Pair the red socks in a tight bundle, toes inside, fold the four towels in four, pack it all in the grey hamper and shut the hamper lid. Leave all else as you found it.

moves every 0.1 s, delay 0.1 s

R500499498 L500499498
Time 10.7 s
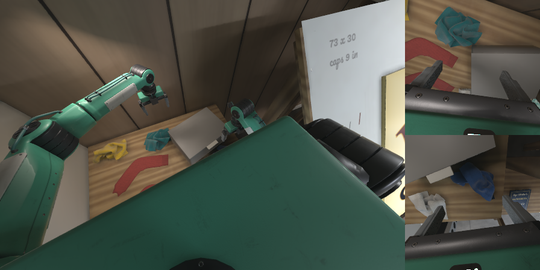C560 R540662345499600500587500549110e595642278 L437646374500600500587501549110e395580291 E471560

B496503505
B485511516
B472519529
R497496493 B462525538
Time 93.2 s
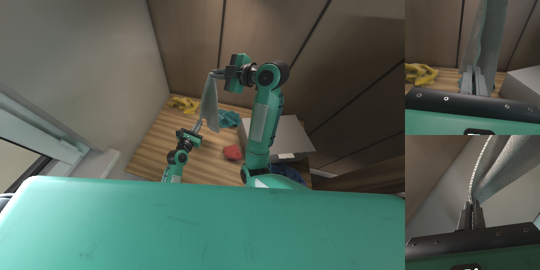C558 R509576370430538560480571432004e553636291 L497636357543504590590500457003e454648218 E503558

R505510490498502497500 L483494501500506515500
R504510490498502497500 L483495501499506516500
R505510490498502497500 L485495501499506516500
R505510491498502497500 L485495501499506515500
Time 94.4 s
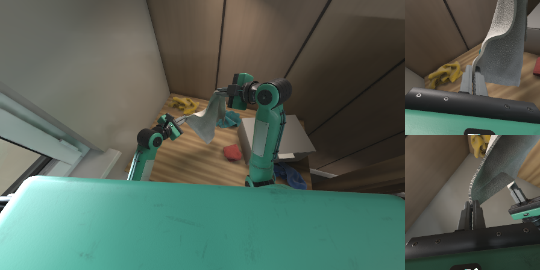C558 R515590359441551563483568429004e558642281 L477631359551540577559549436003e424652238 E503558

R505510490498502497500 L485494500499507515500e475495525
R505509491498502497500 L486495501499506514500e476494524
R504506494 L491497500500503509500
L497498499500501504500
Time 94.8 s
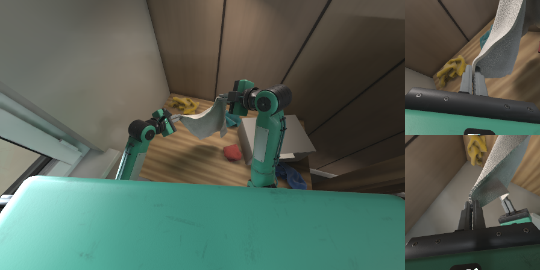C558 R517594356445555563484567427004e560644277 L471629360548551572542558430003e414650247 E503558

hold
hold
hold
hold
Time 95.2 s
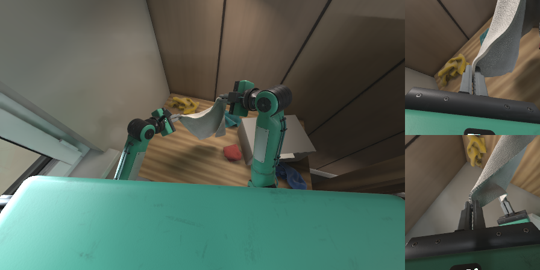C558 R517594356445555563484567427004e560644277 L471629360547551571541559430003e412649248 E503558

hold
Le508502499
Le517504497
hold
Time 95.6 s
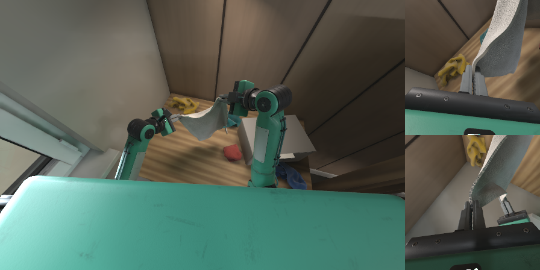C558 R517594356445555563484567427004e561644277 L471629360547551571541559430003e413649248 E503558

hold
hold
hold
hold
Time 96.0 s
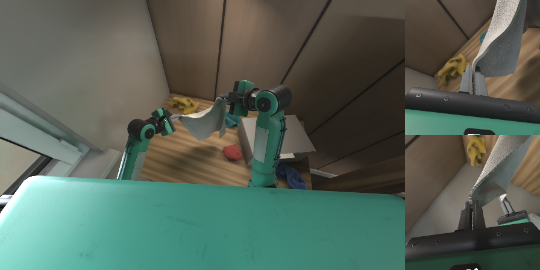C558 R517594356445555563484567427004e560644277 L471629360547551571541559430003e417650247 E503558

hold
R501510494499502498500
R501521490497503495500
R501526488496504494500 L500499499
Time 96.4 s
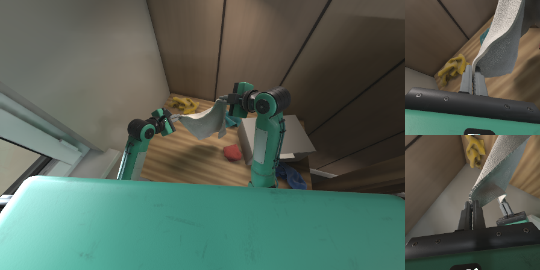C558 R517597355447557563484566427004e561645276 L471629360547552571541559430003e417650247 E503558

R502525488497504494500
R502526489497504494500
R502526489496504494500
R501526489496504494500e506505483
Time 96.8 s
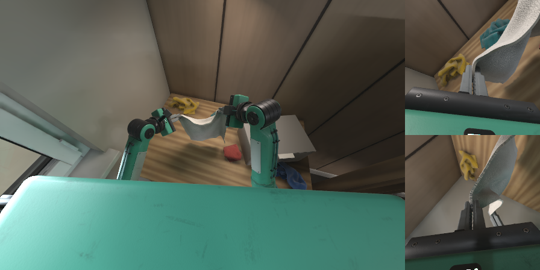C558 R518608351456564563485564424004e562648267 L471629360547551571541559430003e416650247 E503558

R502525489496504494500e507504484
R502516492498503496500
hold
hold
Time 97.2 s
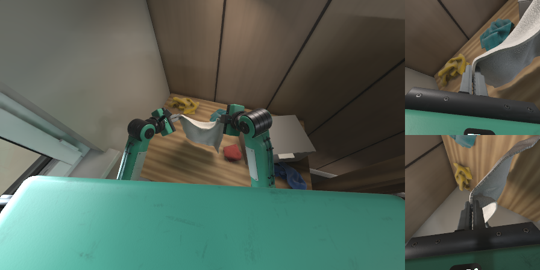C558 R518617348464570562486562423004e565650261 L471629360547551571541559430003e416650247 E503558

hold
hold
R500499499
hold
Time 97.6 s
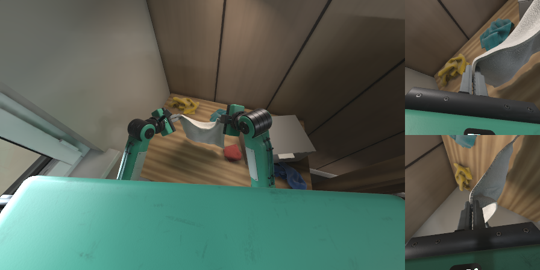C558 R518617348464570562486562423004e565650260 L471629360547551571541559430003e416650247 E503558

L502497499500501501500
L504494500500503502500
L506490501500505503500e484495521
L507487501500507505500e473490530
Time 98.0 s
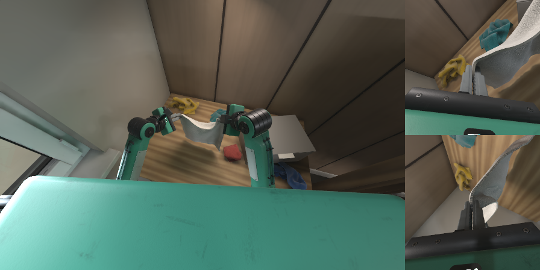C558 R518616348464570562486562423004e565650261 L472628360548552570538559429003e416650249 E503558

L507484500500509508500e465484537
L507483499500510509500e461478542
L505484498500511510500e456472543
L502487497500511511500e453465541
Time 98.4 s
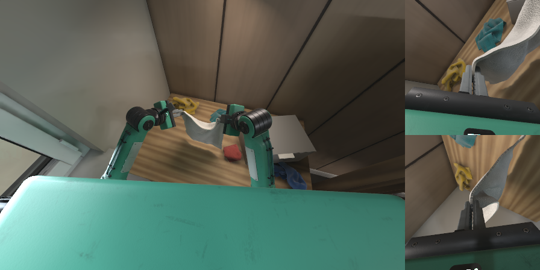C558 R518616348464570562486562423004e565650261 L475622361551558564522563425003e403644263 E503558

L496489496501510512500e451460536
L490492496502509512500e451456530
L484495496502507512500e453455523
L480497497502505511500e458455515
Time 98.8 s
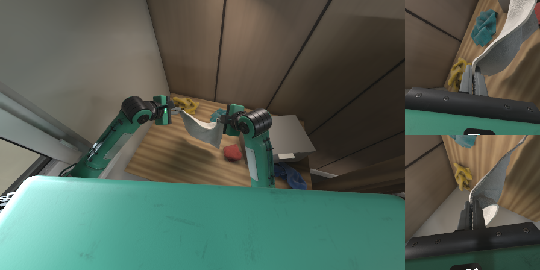C558 R518616348464570562486562423004e565650260 L472618360548565558501566425003e383628277 E503558

L478498497501503510500e463458509
L478498497501501509500e469463505
L479498498501500507500e475469501
L483499498501500505500e481475499
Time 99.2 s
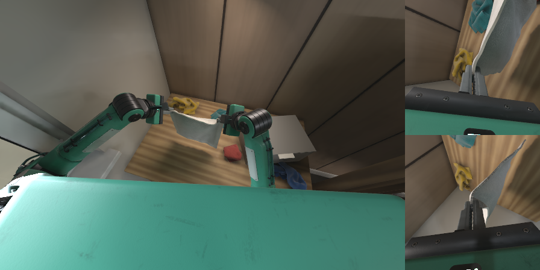C558 R518616348464570562486562423004e565650260 L463618359540571558490567426003e367611281 E503558

L488499499501500504500e487483499
L494499499e494491500
hold
hold
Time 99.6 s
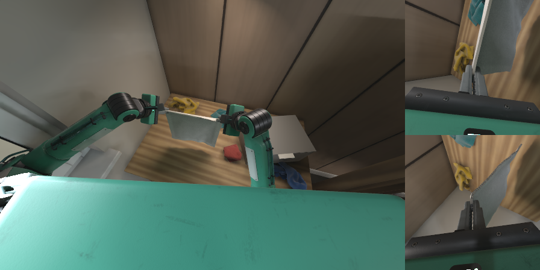C558 R518616348464570562486562423004e565650260 L458618359537572559487567427003e361604281 E503558

hold
hold
E501500
E512497
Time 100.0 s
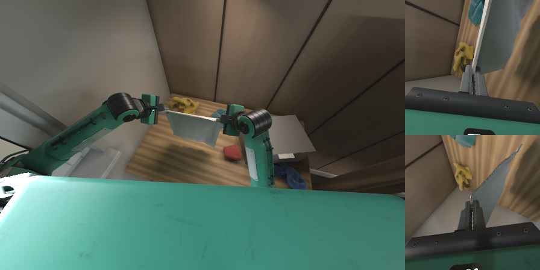C558 R518617348464570562486562423004e565650260 L458618359537572559487567427003e361604281 E503558

E535491
E567483
E600475
E628468
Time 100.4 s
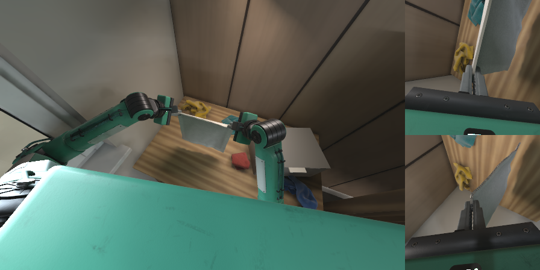C555 R536617343474570567474562426004e568651249 L478618364546572552475567430003e370604302 E512556

E647463
E655461
E652462
E636466
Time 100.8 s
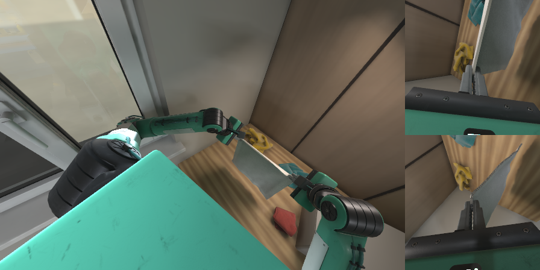C547 R591620301516570570436562454004e564653206 L555621351568572517440567456003e431607361 E547547

E611473
E577481
hold
hold
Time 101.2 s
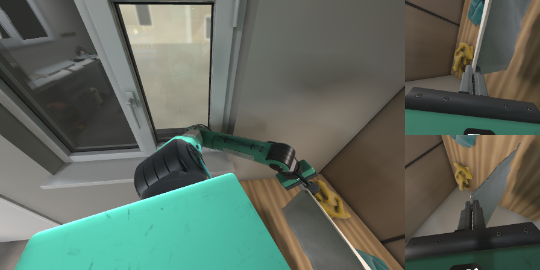C540 R612622253545570556422562486004e546655179 L602623313568572485427567487003e494609377 E573541

hold
hold
hold
hold
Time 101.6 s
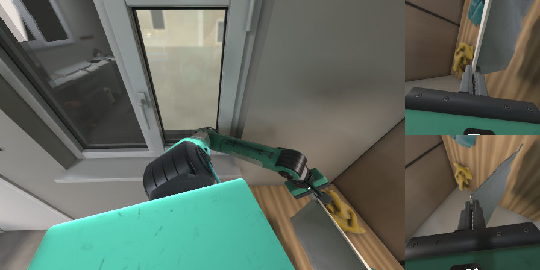C540 R612622248548570554422562490004e544655177 L605623309567572483426567490003e500609377 E575540

hold
hold
hold
R499496498 L499496499
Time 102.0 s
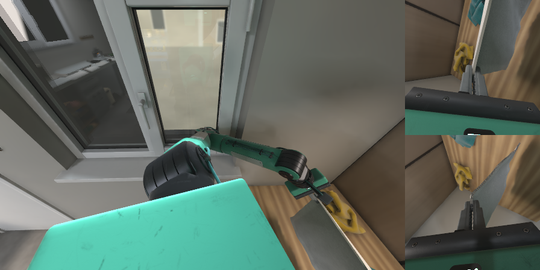C540 R612622248548570554422562490004e544655177 L605623309567572483426567490003e500609377 E575540

R499490498e503490501 L499489499e501491500
R499482498e502482500 L499481499e501482500
R499475498e503476501 L499475500e501476500
R499473499e505476504 L498473500e503477500
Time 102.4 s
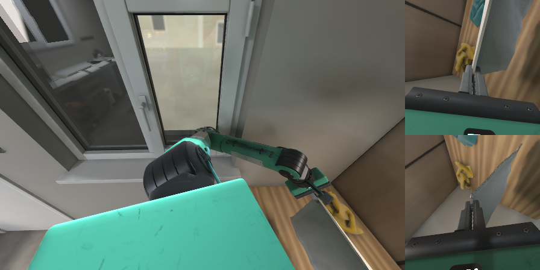C540 R612621248548570554422562490004e544656177 L605622309568572482426567490003e500610377 E575540

R499475499e504478503 L499475500e503478500
R500478499e502479502 L499477500e502479500
R500479499e501479500 L500479500e501480499
R499478499e501478500 L499478500e501479499
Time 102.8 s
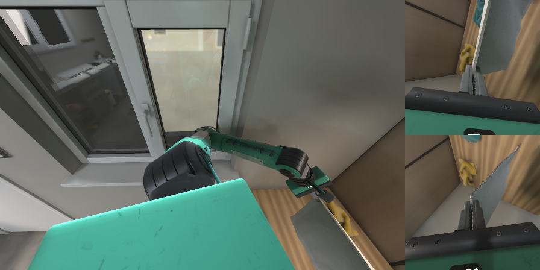C539 R612620248548570554422562490004e545656178 L605621309567572483426567490003e501609378 E575540

R499478499e501478500 L499478500e501479500
R499479499e500479500 L499479500e500479500
R499480499e500479500 L499480500e501480499
R499483499e498480498 L499482500e499481499
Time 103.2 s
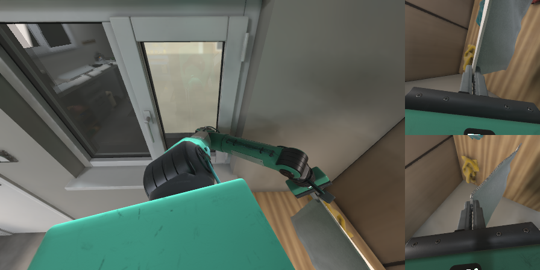C540 R612620248548570554422562490004e545656178 L605621309567572483426567490003e501609377 E575540

R499488499e497483496 L499488500e498484499
hold
hold
hold
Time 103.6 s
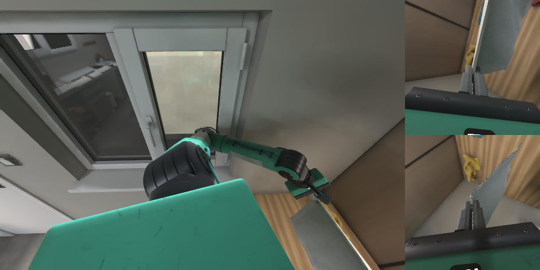C540 R612622248548570554422562490004e544655177 L605623309567572483426567490003e500609377 E575540

hold
hold
L499498499
Le500515490
Le499530480
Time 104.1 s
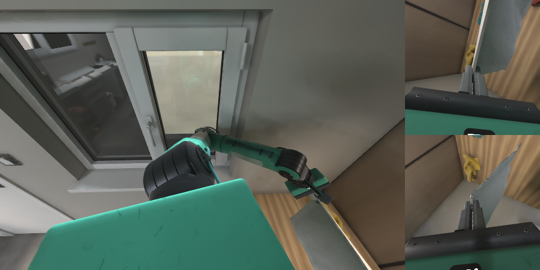C540 R612622248548570554422562490004e544655177 L605623309568572483426567490003e500609377 E575540

Le498538473
Le499539469
Le501539466
Le502538463
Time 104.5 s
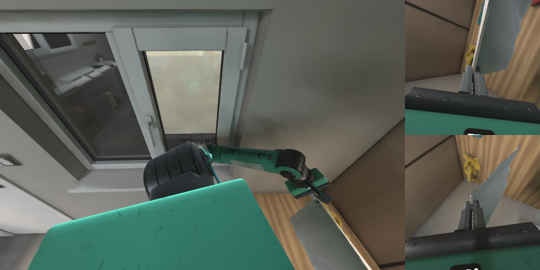C540 R612622248548570554422562490004e544655177 L605623309567572482426567490003e499623367 E575540

Le503536459
Le505534456
Le507532454
L500498499501499499500e508530452
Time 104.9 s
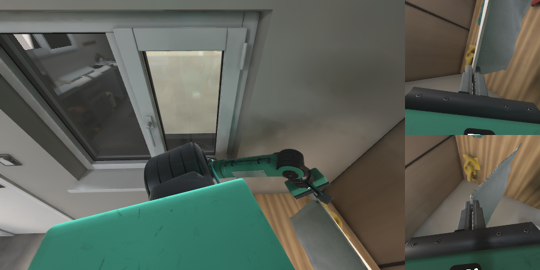C540 R612622248548570554422562490004e544655177 L605623309567572482426567490003e500638351 E575540

R499499498 L500498499e510526450
Le511523449
Le513519448
L499499500e514515447
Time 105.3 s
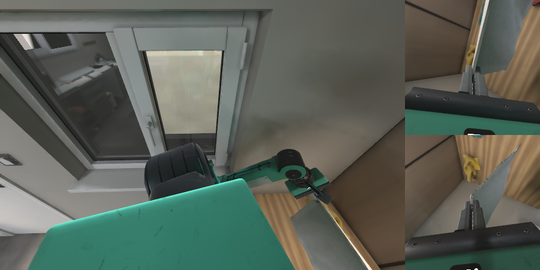C540 R612622248548570554422562490004e544655177 L605623309568571483427567490003e503649331 E575540

Le511509460
hold
hold
hold
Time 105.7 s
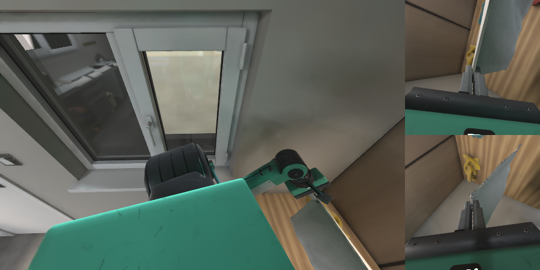C539 R612622248548569554422562490004e544655177 L605623309568572483426567490003e507653315 E575540

L498499500501500500500
E492502
E470508
E439515
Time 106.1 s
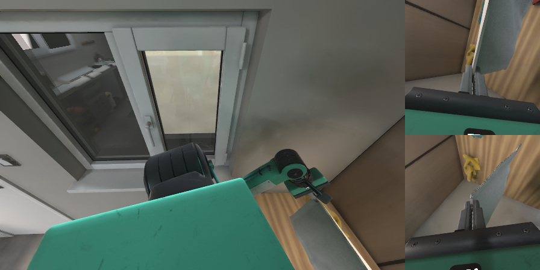C540 R612622250547570554422562488004e544655178 L603623310568572484427567489003e506653315 E574540

E406524
E377531
E356536
E346538
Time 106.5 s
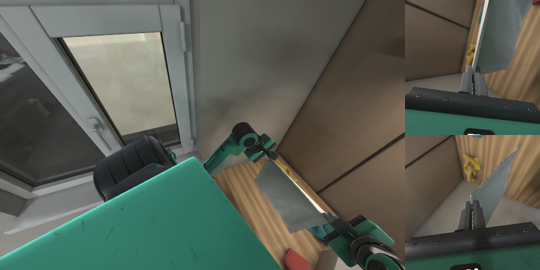C545 R597620292523570568432562460004e561653200 L566621345569572511436567462003e473651313 E552546

E347538
E360535
E383529
E416521
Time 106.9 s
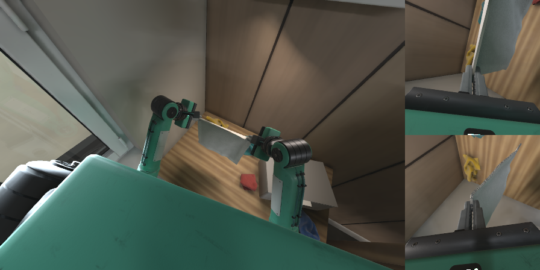C554 R543617340479570569469562428004e569651244 L487619364549572549470567432003e431649284 E516555

E451512
hold
hold
hold
